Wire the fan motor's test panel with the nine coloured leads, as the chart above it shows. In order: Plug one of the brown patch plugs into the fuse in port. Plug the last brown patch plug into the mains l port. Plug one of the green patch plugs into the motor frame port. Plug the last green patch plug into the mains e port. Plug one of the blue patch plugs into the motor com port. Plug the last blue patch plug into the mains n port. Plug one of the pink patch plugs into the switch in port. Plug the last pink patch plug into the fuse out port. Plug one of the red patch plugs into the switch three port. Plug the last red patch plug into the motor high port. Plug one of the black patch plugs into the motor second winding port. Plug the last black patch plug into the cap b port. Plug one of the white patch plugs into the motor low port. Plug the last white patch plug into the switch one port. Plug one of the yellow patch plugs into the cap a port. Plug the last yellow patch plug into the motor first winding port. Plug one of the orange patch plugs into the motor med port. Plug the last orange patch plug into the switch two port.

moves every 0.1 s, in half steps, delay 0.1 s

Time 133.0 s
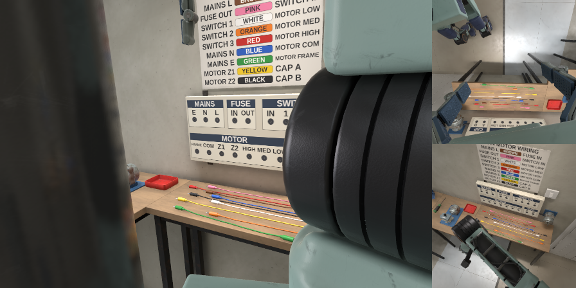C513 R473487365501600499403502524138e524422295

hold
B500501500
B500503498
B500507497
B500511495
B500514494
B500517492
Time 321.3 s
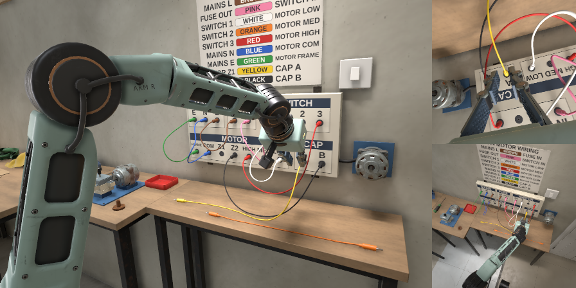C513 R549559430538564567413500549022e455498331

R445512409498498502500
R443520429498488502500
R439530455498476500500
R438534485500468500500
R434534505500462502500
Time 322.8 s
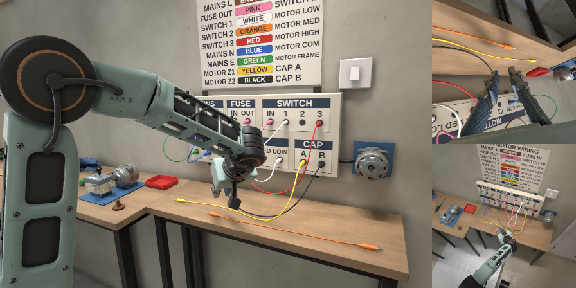C513 R496579437475564573406500467022e455498333

R432508563500464502500
R434506565500464500500
R433508569500462500500
R433508569500464500500
R435510570500464500500
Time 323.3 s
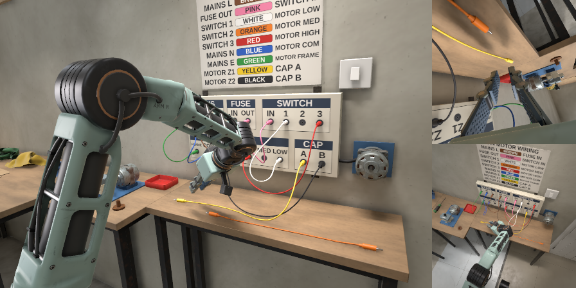C513 R478581455452565559423500437022e465504347

R437510568502466500500
R451512556502474500500
R469508537502484500500
R482502519502490500500
hold
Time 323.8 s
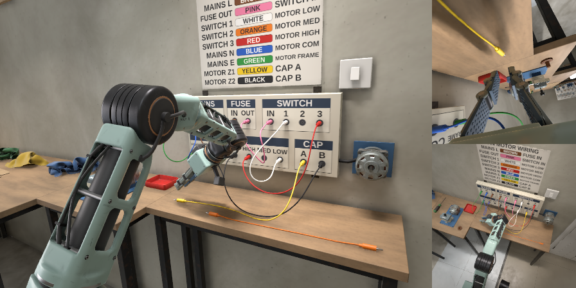C513 R466584468440565547438500421022e471512361

hold
hold
R500518500
R500536502
R500544502
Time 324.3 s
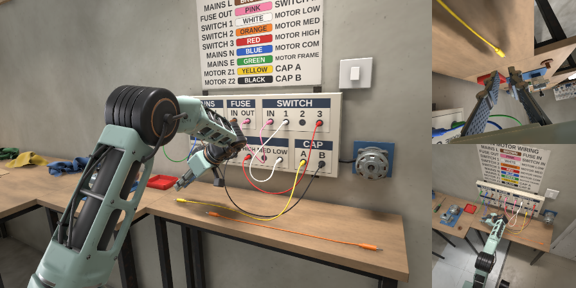C513 R466587468440564547438500421022e471513361

R500540502
R500532500
R500526500
R500524500
R500522500
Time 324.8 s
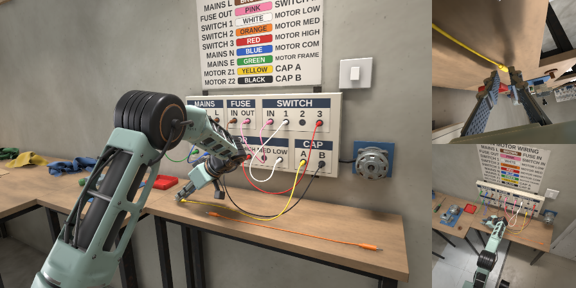C513 R466596468440564547438500421022e474515363

hold
hold
R500506500498500500478
hold
hold
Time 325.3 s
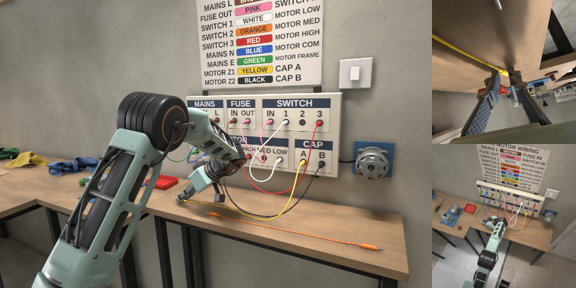C513 R466597468439564547438500421011e474515364

hold
hold
hold
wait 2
R502480498500502500500
R505458497500506500500
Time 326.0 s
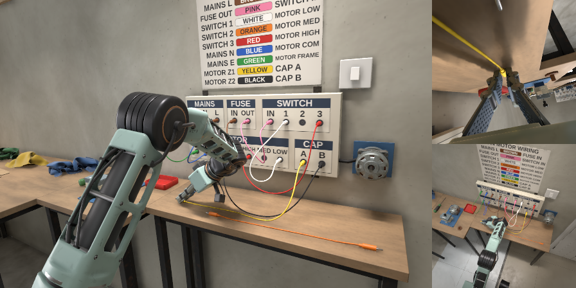C513 R466597468439564547438500421010e474515363

R508442487500518500500
R512448480500528500500
R517450475500534500500
R516460476498536500500
R514468478498536500500
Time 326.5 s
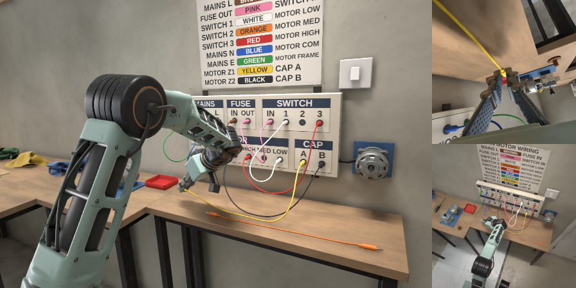C513 R470583463454564561420500440010e463504349

R512472480498536500500
R509478483498538498500
R506482487498538498500
R504486489498536500500
R506490491498536500500
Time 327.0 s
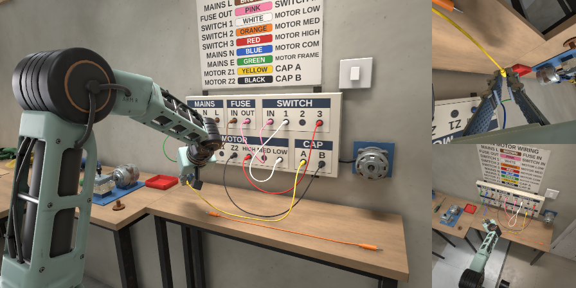C513 R472577459476565572405500468010e450498336

R507494493498536500500
R507496495498538500500
R507498497498538500500
R504496499498536500500
R504494501498532500500
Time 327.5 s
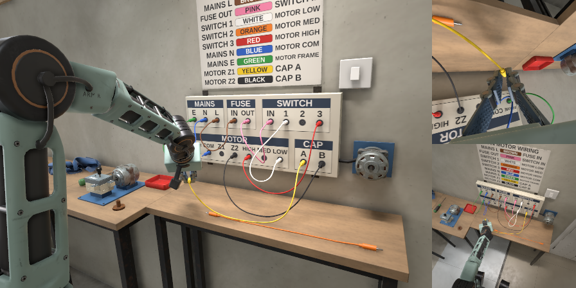C513 R474576457502566575400500502010e443497329

R506492503498530502500
R507490505498530502500
R510486504498530500500
R511484504500530500500
R520472503504532501500
